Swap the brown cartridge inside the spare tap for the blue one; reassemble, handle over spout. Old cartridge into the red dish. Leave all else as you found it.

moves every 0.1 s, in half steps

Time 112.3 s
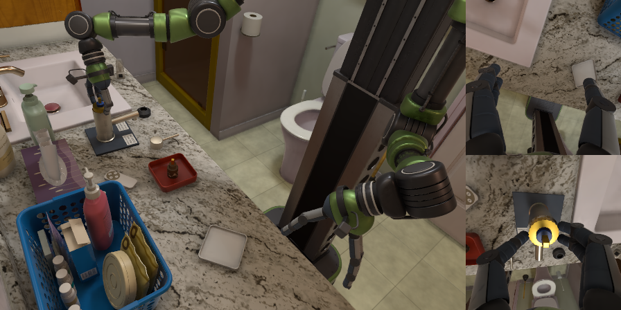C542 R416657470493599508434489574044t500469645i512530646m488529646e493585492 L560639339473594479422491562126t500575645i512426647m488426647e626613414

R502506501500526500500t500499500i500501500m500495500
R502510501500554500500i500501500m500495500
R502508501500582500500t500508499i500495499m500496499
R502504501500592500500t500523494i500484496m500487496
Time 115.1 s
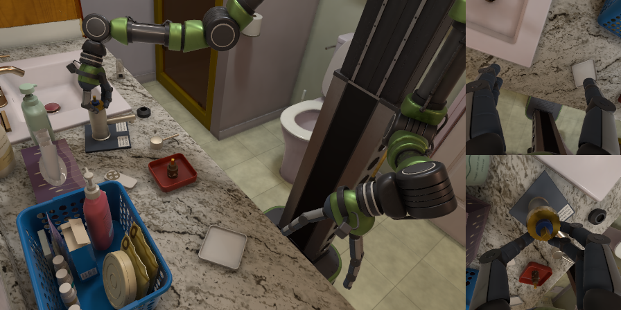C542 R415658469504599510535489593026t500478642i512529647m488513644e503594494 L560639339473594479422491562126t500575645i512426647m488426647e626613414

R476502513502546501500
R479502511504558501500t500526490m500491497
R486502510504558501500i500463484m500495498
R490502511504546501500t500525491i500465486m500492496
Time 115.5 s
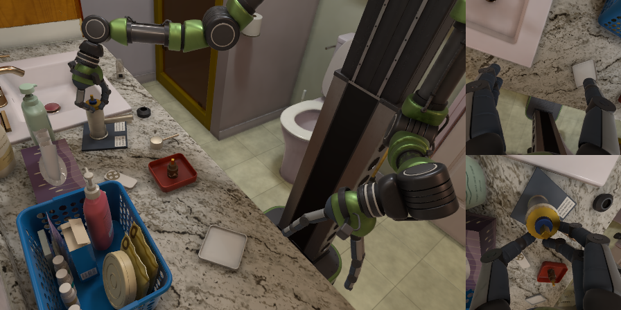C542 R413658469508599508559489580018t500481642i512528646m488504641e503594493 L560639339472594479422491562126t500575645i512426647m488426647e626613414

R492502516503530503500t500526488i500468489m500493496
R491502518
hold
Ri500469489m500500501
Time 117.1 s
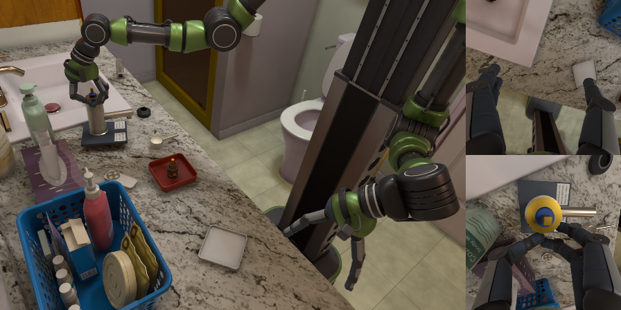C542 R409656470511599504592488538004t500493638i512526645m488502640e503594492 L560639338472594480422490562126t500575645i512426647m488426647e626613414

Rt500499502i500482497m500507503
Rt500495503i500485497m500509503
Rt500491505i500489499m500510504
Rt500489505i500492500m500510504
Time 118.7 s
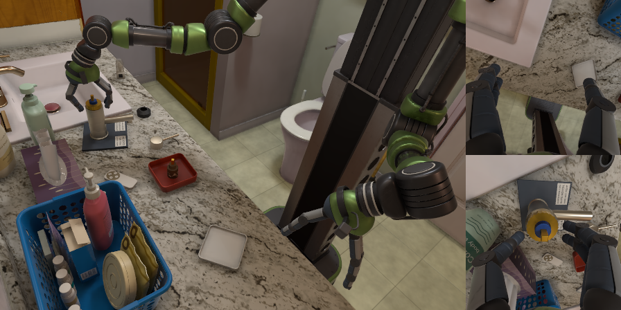C542 R410657469510599504592489538060t500460645i512538647m488538646e505595492 L560639339473594479422491562126t500575645i512426647m488426647e626613414

R503496499
hold
hold
hold
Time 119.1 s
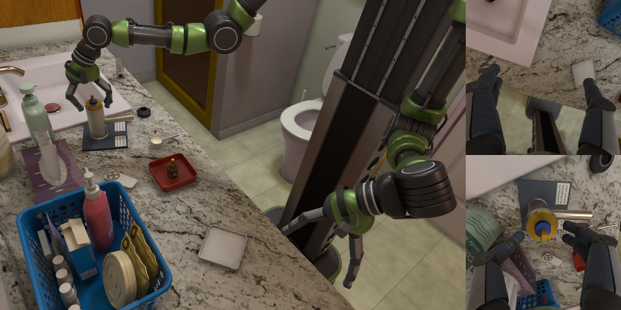C542 R410656469510599504592489538060t500461645i512538647m488538646e505595492 L560639339473594479422491562126t500575645i512426647m488426647e626613414

hold
hold
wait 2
R498498512500498500500t500503500i500498500m500498500
R492500521500494500500t500514498i500490499m500490499
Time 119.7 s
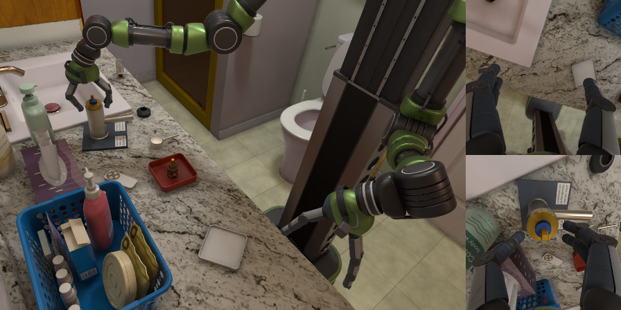C542 R410656469510599504592489538060t500461645i512538647m488538646e505595492 L560639339473594479422491562126t500575645i512426647m488426647e626613414

R492500521500490500500t500504500i500497500m500497500
R498500512500486500500t500515497i500487498m500487498
R501498504500476500500t500495501i500502501m500502501
R502498501500462500500
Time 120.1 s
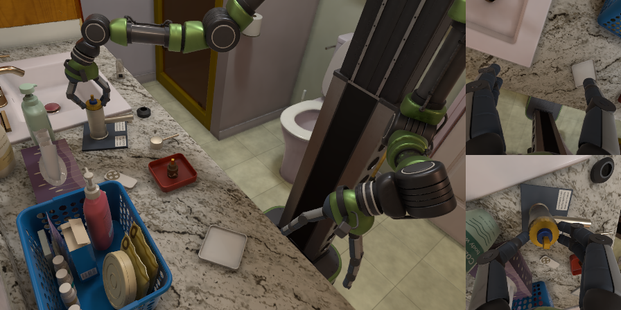C542 R408657472510599505589489545042t500471644i512530646m488529646e504595493 L560639339473594479422491562126t500575645i512426647m488426647e626613414

R504498499500440500500t500492501m500506501
R504498499500426500500t500496501i500503500
R503496499500428500500t500499500i500501499
R502498501499442502500
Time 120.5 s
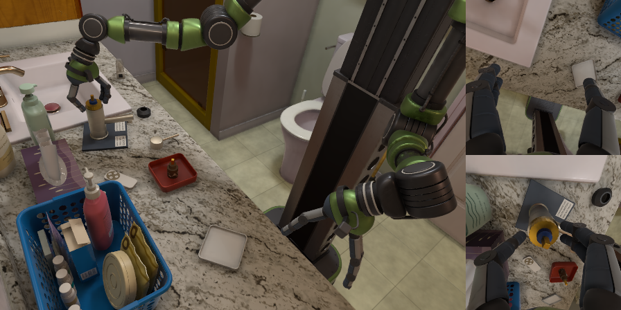C542 R409657472508599509566488574054t500463646i512535647m488535647e502593494 L560639339473594479422491562126t500575645i512426647m488426647e626613414

R502498501497466501500t500501500
hold
R503496499500496500500
hold
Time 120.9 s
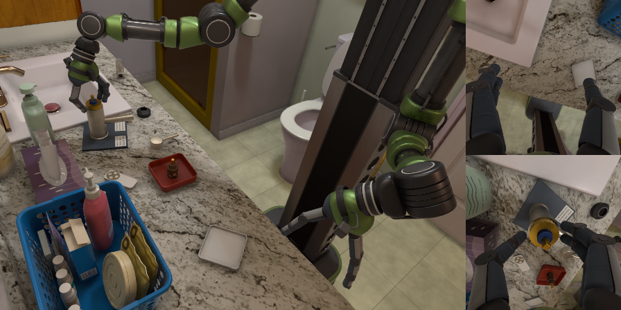C542 R409657472506599509554489584053t500464646i512535646m488535647e501592494 L560639339473594479422491562126t500575645i512426647m488426647e626613414

hold
hold
R504498501500498500500t500505500i500495500m500495500
R504498501500496500500
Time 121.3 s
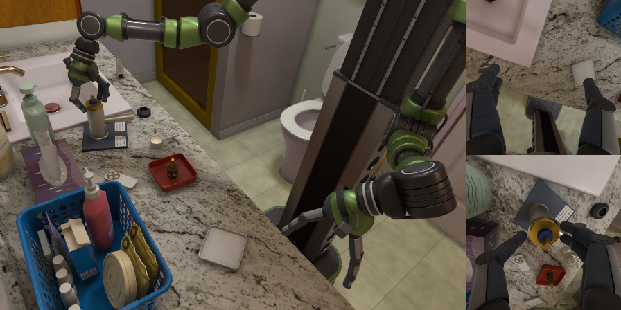C542 R409656472506599510553489584050t500466646i512533646m488533647e500592494 L560639339473594479422491562126t500575645i512426647m488426647e626613414

R504498501500494500500t500505500m500495500
R504498501500492500500t500506500i500495500m500495500
Rt500502500i500495500m500495500
R504500501500500500500t500500499i500501500m500494500
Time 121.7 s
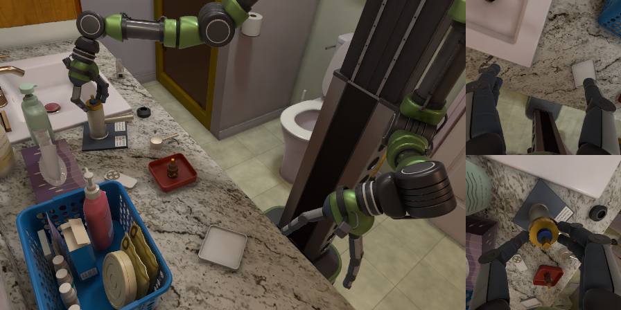C542 R409656472506599510550489586043t500469646i512529647m488528647e500592494 L560639339473594479422491562126t500575645i512426647m488426647e626613414

R502504501500518500500t500502499i500499500m500499500
R502510501500536500500t500516495i500490497m500490497
R502510501500548500500t500529490i500479494m500481494
R502508501500548500500t500536485i500473491m500472490
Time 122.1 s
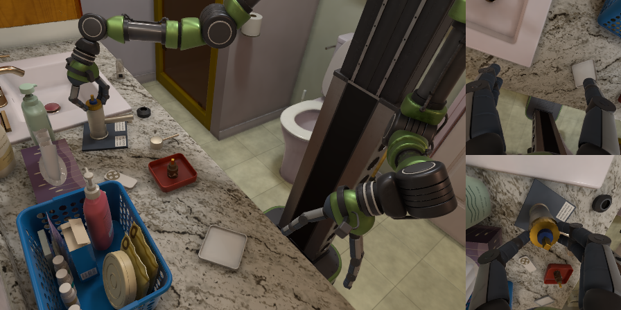C542 R409657472507599508566489575038t500473644i512528646m488528647e501593494 L560639339473594479422491562126t500575645i512426647m488426647e626613414

R504506501500536500500t500533486m500471489
Rt500531487i500473491
hold
hold
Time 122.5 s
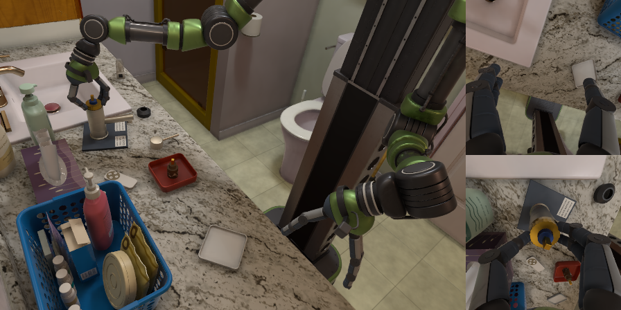C542 R408657472508599507573490567037t500474644i512528646m488528647e502594494 L560639339473594479422491562126t500575645i512426647m488426647e626613414

hold
R506506502501524498500
R505506504501546498500
R505506504501560498500
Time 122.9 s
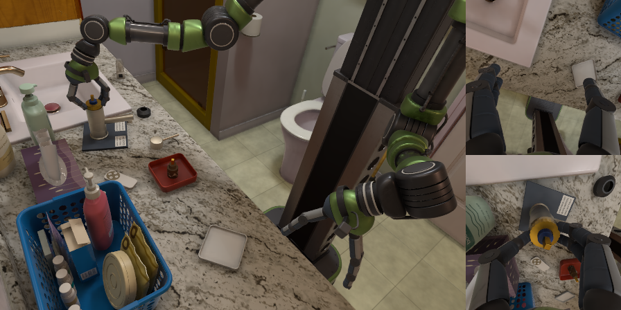C542 R408657472509599506582489556037t500474644i512528646m488528647e503594493 L560639339473594479422491562126t500575645i512426647m488426647e626613414

R505506504500562500500
R506508502500546500500
R506508502
hold
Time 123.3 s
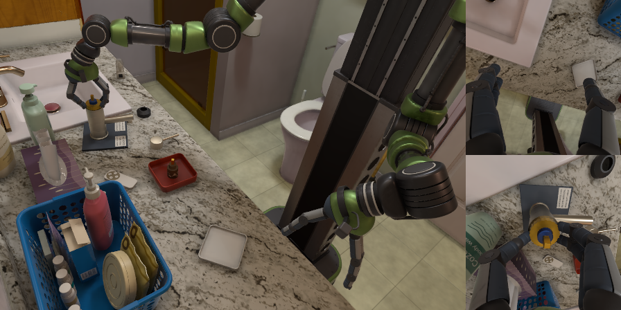C542 R408657472510599504592490538037t500474644i512528646m488527646e504595492 L560639339473594479422491562126t500575645i512426647m488426647e626613414

hold
hold
R505506504t500516495i500485496m500486496
R505504504t500499500i500499500m500499500
Rt500498500i500501500m500501500
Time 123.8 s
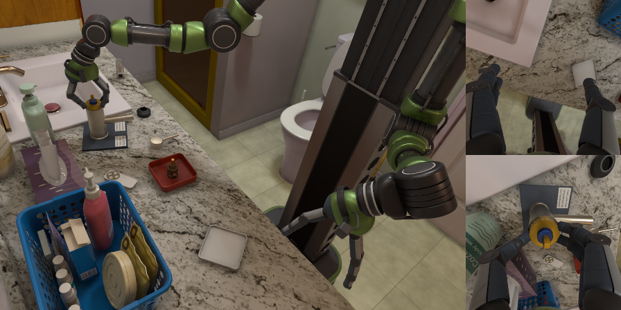C542 R408657472510599504592490537038t500473644i512529646m488527646e504595492 L560639339473594479422491562126t500575645i512426647m488426647e626613414

R505500504t500498500i500503500m500503500
R505486504t500497500i500504500m500504500
R503468503t500492501i500508500m500509500
R503438503t500483501i500513500m500515500
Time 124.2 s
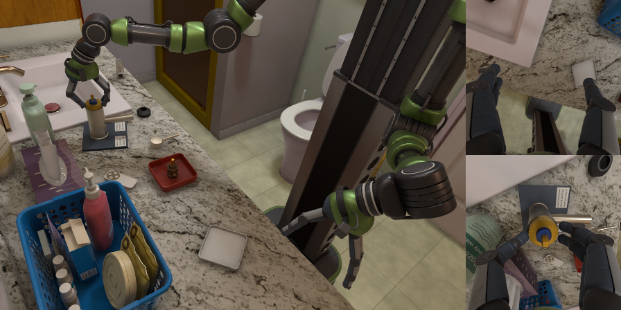C542 R409655472510599504593489536047t500468644i512533646m488531646e505595493 L559639339473594479422491562126t500575645i512426647m488426647e626613414

R505414504500498500500
R513414516500486500500t500491501
R527428531497470501500i500503500
R545460553497458501500
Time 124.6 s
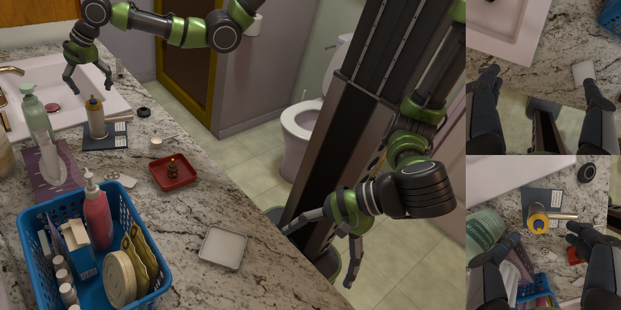C542 R410642474510599504590489542072t500454645i512544646m488544646e506596494 L560639339473594479422491562126t500575645i512426647m488426647e626613414

R557486570497454501500
R565512579497452501500
R566528582497452501500
R565540579497452501500
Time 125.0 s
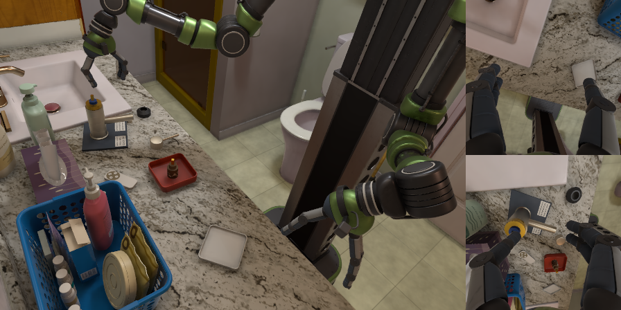C542 R420642486507600505575491565072t500454646i512544646m488544646e514602500 L560639339473594479422491562126t500575645i512426647m488426647e626613414

R564548577497452501500
R560554573497452501500
R556560569497452501500
R549566563497452503500
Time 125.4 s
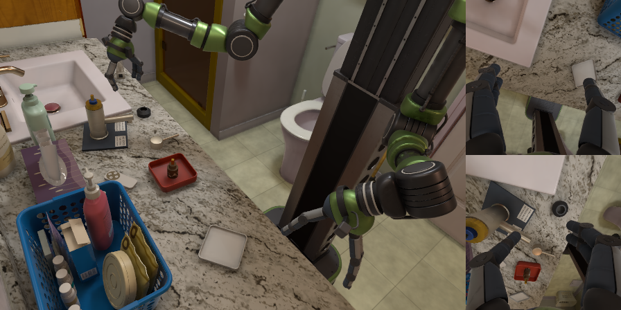C542 R430651499505600505554493584072t500454646i512544646m488544646e523606505 L560639339473594479422491562126t500575645i512426647m488426647e626613414

R546572555497452503500
R539580546497452503500
R532588540497452501500
R525594530497454501500
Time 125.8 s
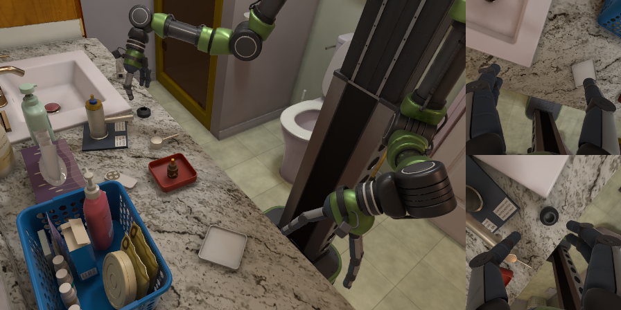C542 R437665508502600504528496596072t500454646i512544646m488544646e526607508 L560639339473594479422491562126t500575645i512426647m488426647e626613414

R521592525497456501500
R515580516497462501500
R511560510497472501500
R507534505499484502500
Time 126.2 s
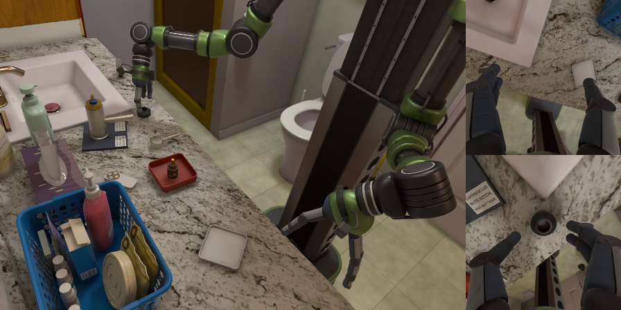C542 R439679511501600503506497600072t500454646i512544646m488544646e523606510 L560639339473594479422491562126t500575645i512426647m488426647e626613414

hold
hold
hold
hold
